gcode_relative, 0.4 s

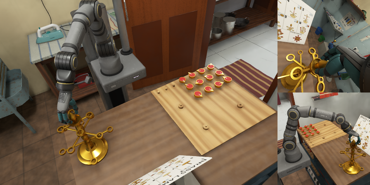R 474 -283 280, -2 2 -100, 67 -74 -2, 33, tips 13 15 105, 18 61 105, 3 61 105. Base. Camera 1013 -186 830, -66 24 -71, 44 89 -12

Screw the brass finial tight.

G91 G1 X-1.0 Y1.4 Z1.1 A0.0 B0.3 C45.6 S24.2
M100 (thumb) 0.1 6.9 -1.0
M100 (index) 0.0 -5.1 0.0
M100 (middle) 0.0 -5.1 0.0
